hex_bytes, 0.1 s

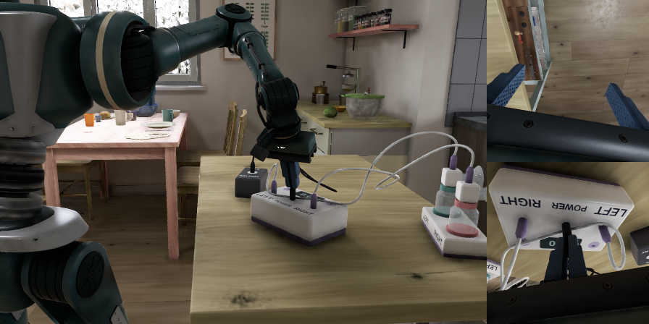R 109 262 887, 20 91 37, -88 0 47, 4. L -315 123 1211, 0 100 0, -98 0 19, 110. Base. Camera 374, 0 24 97, 100 -1 0

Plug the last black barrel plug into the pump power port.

800800800800800800FFF800800800800800800000800800800
